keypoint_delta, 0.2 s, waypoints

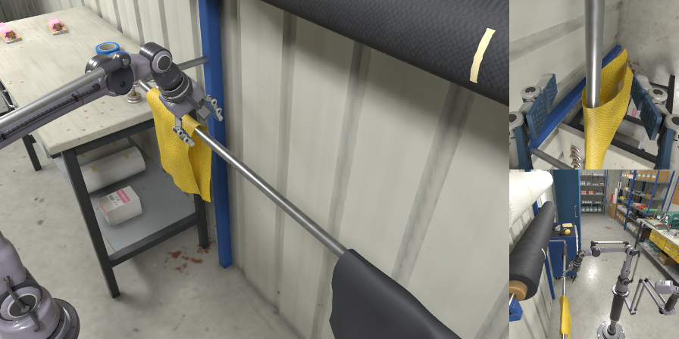R -120 577 864, 28 90 34, -72 44 -55, 75. Camera 1753, 0 63 78, 100 0 0

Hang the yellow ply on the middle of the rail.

R471501536506500495507501495
